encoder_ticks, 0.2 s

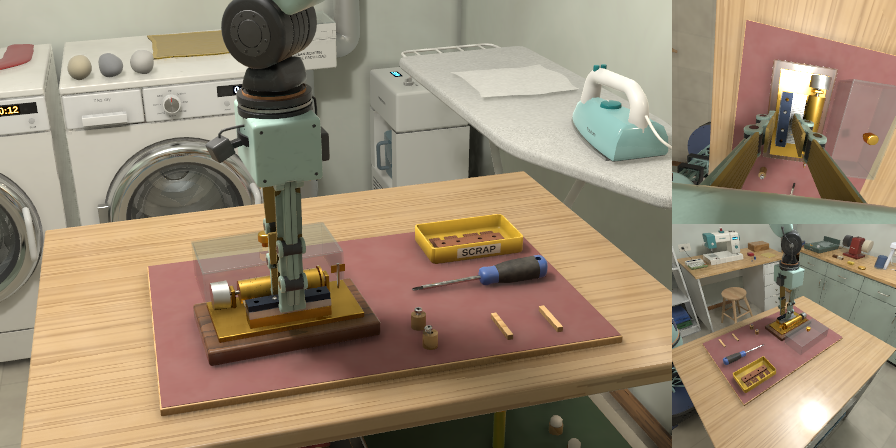R joints 38 40 105 0 36 -43, 625 -471 90, 0 0 -100, 9 -100 0, 34. Torso joints 145. Camera 755 580 652, -17 -90 -41, -98 20 -3
2484,2499,3240,2045,2454,1554,34,145

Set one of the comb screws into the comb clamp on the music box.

2483,2497,3239,2043,2458,1556,34,145
